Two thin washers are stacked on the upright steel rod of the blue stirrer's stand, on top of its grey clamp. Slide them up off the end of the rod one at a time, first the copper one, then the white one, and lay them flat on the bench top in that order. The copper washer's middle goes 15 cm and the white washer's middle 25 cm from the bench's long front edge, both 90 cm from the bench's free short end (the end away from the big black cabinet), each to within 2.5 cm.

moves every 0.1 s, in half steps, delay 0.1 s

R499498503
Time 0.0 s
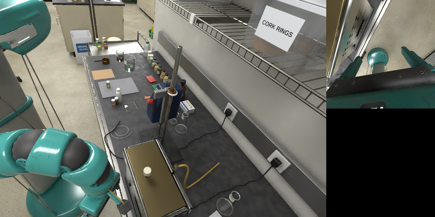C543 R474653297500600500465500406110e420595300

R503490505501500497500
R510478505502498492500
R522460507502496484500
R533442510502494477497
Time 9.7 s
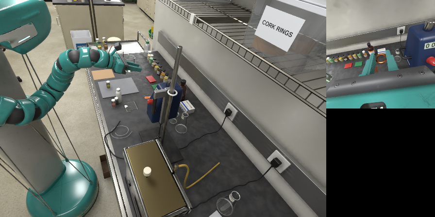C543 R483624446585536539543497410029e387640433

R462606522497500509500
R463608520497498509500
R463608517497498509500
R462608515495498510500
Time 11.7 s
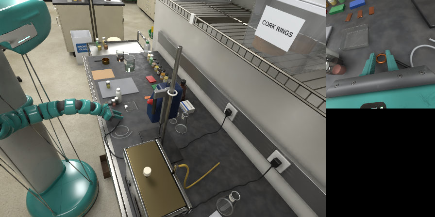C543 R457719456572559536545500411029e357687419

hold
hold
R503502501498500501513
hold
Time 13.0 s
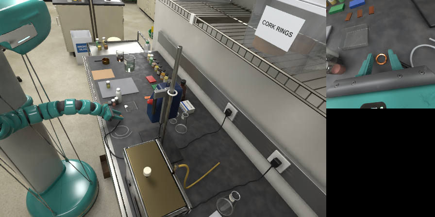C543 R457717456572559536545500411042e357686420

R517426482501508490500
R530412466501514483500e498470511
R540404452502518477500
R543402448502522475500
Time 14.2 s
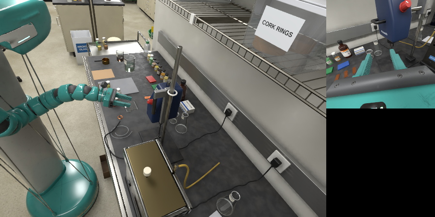C543 R477655425599514497498491400051e364673426

R520398439504522476500
R519396437505522478500
R517396439504520481500
R516398440503518483500e550464508
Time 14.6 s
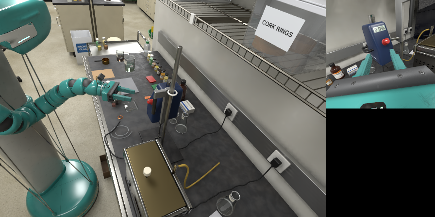C543 R481634412598499482482495402051e375669427

R516400440504516488500e552454509
R518402443506514491500e559444509
R522404445506512494500e565436508
R528404448508510497500
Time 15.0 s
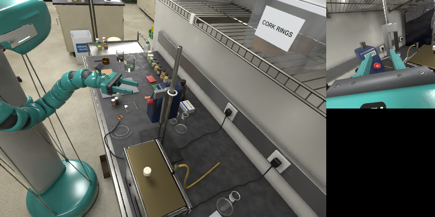C543 R485613399596493471471501404051e387657429

R535406451509508503500
R545412459512508511500
R554418465512510518500
R559432473514512525500
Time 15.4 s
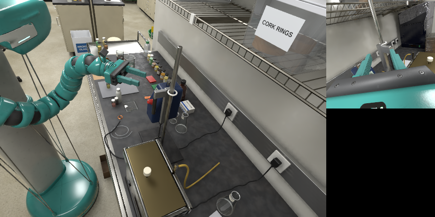C543 R495594390593503463463506407051e407638427

R558450479514512529500
R550470484515510531500
R540484488515510533500
R534494494516510535500
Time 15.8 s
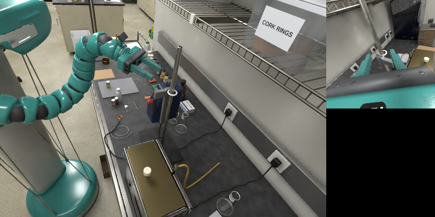C543 R507587385586526456453507412051e426618420

R531502496516510535500
R526508495513508535500
R521508496515508533500
R513508498511506524500
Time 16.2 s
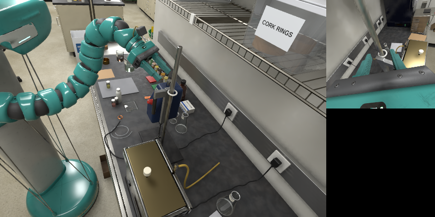C543 R513587384573550453444503417051e437601412

R506508501507502514500
R502504503505500511500
R503502505504500509500
R505502504503500508500e511484521
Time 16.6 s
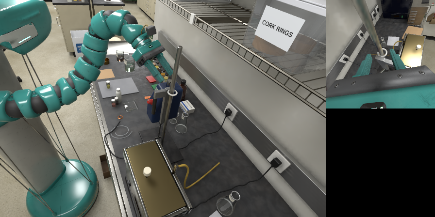C543 R515589384566559454442501418051e440594409

R503502501504502507500e506486532
R497504499505502508500e501482523
R495506496505502511500
R495504496504502509500
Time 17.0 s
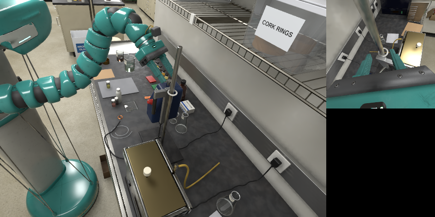C543 R516589383562564455441500419051e441590412

hold
R498500501
hold
hold
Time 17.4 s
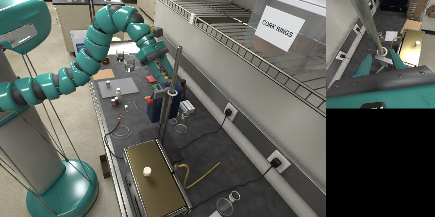C543 R516590383561566456441500419051e441589412

hold
R497498499
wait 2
R494498499
hold
R496498501
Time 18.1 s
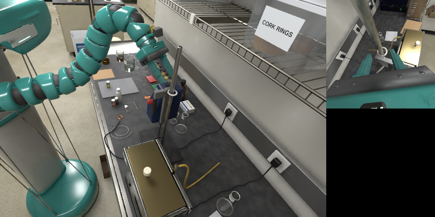C543 R515590383561566455441500419051e441589412

hold
hold
R506508494500500500497e498502501
R515518486e501506497
R522528483e505516490
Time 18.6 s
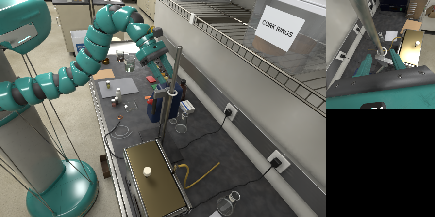C543 R517591382560566456441500419050e441589412

R529534479499500498495
R525536479
R517528486
R510518493
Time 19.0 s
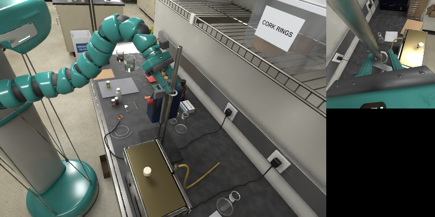C543 R522599377560566455441499419043e444594408

R505510497e483490507
R501504497
R494502502502500499460
R496498498499500498460
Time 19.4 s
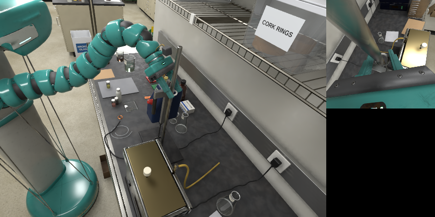C543 R524601377561566455441500419043e442593409

R496498498500500500460
hold
hold
R497498502499496498468
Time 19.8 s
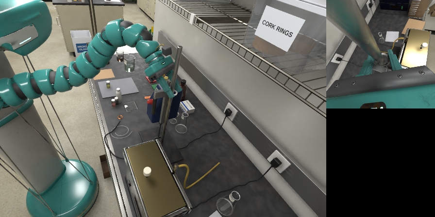C543 R524601376560566455440500420032e442593409

hold
R497498502500498500500
hold
hold
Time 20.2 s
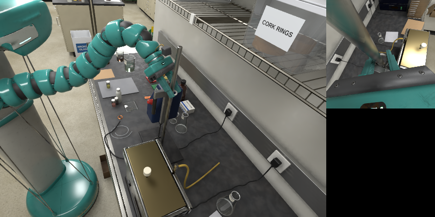C543 R524601376561565455440500420032e442593409

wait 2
R497496502
R497494502499498498500
R497490502497498499500
R497488502497498499500
R497486502496498498500
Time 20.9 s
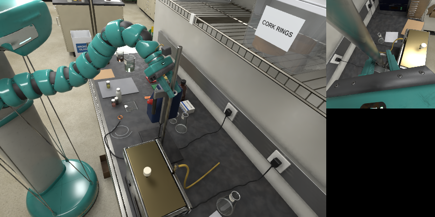C543 R524601376561565454440499420032e442593409

R497484502
R497482502
hold
hold
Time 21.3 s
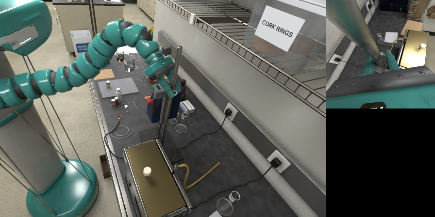C543 R524601376560565454441498420032e442593410

hold
hold
hold
hold
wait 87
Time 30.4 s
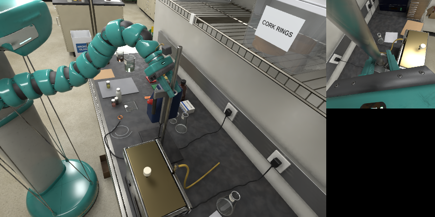C543 R524601376560565454441498420032e442593410

hold
hold
hold
hold
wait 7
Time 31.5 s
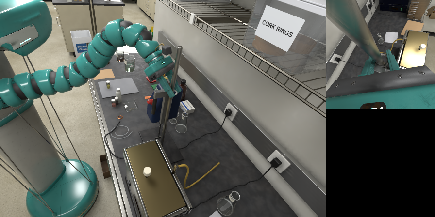C543 R524600376561565454441498419032e442593410

hold
hold
hold
hold
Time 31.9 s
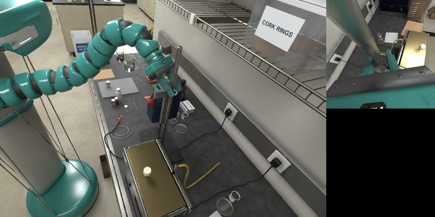C543 R524600376561564454441498419032e442593410

hold
hold
hold
hold
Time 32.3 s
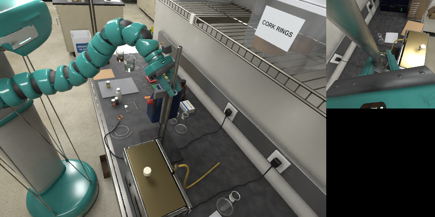C543 R524599376561564454441498419032e442593410

hold
hold
hold
hold
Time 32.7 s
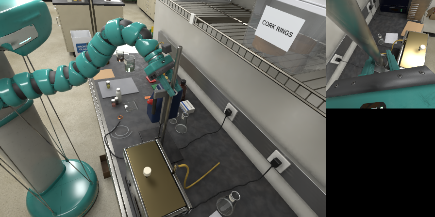C543 R524599376562563453441498419032e442593410

hold
hold
hold
hold
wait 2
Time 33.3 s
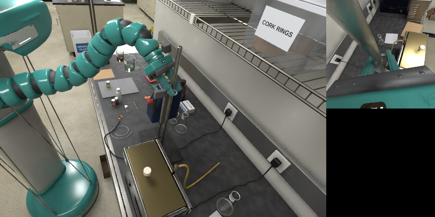C543 R524599376561564454441498419032e442593410

hold
hold
hold
hold
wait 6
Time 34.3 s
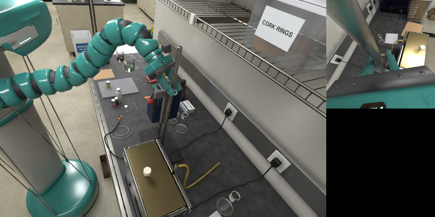C543 R524599376561564453441498419032e442593410

hold
hold
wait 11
R497498502500500500518
hold
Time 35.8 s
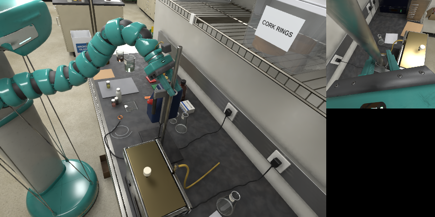C543 R524599376561564453440498420032e442593410

hold
hold
hold
hold
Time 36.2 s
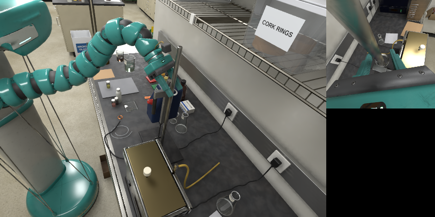C543 R524599377561564454441498419050e442593410

hold
hold
hold
hold
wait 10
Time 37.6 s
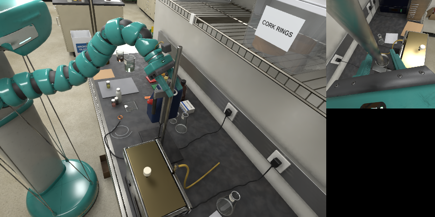C543 R524599377561564454441498419050e442593410

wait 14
R496498501500500500492
R494500502503500501500
R492504503506500501500
R497508499
R502510496
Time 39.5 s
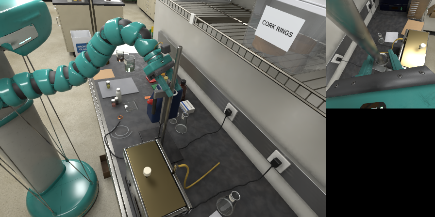C543 R523600377561565455441500419042e442593409

hold
hold
R497498502500500500460
R498498501500500500460
R498498501500500500460
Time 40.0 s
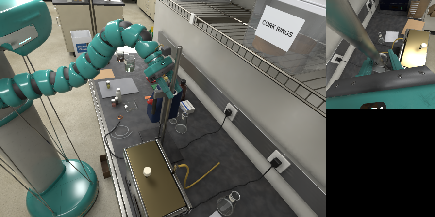C543 R524601376561566455441500420042e442594409

hold
hold
R497498499500500500490
R497498499500498500490
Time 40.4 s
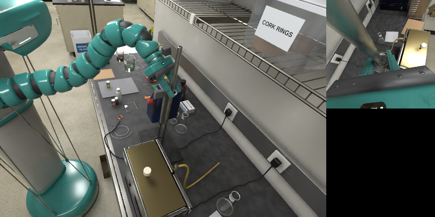C543 R524601376561566455441500419032e442593409

R497498499500498500490
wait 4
R497496499
R497494499499500498500
R497492499
R496490501497500499500
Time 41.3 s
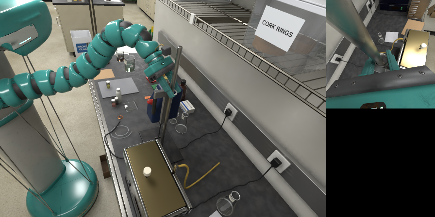C543 R524601376561565454441499419032e442594409

R496488501
R496486501499500498500
hold
hold
